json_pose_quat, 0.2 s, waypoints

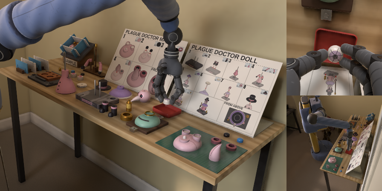R 313 -827 67, 0 0 -100, 58 82 0, 22, tips 0 -23 177, 15 22 178, -15 21 178. Base. Camera -953 -822 559, 93 7 -36, 10 -99 5
{"arm": {"position": [0.313, -0.827, 0.067], "rotation": [0.002, -0.303, -0.953, 0.000], "gripper": 0.022, "thumb": [0.000, -0.023, 0.177], "index": [0.015, 0.022, 0.178], "middle": [-0.015, 0.021, 0.178]}, "base": [0.000, 0.000, 0.000]}

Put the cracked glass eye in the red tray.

{"arm": {"position": [0.312, -0.827, 0.063], "gripper": 0.008, "thumb": [0.000, -0.013, 0.174], "index": [0.015, 0.014, 0.175], "middle": [-0.015, 0.014, 0.176]}}
